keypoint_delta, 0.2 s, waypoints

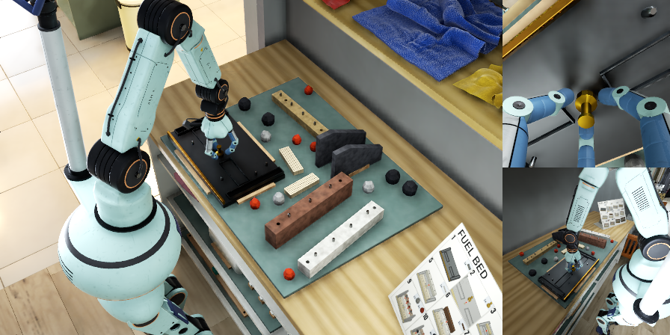R -164 1387 1413, 0 100 0, 52 0 86, 32, tips 0 -24 146, 21 12 146, -21 12 146. Base. Camera 1436, -3 72 69, 100 5 0

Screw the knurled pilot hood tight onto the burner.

R500500500522500488478500512t500500500i500500500m500500500 B500500500
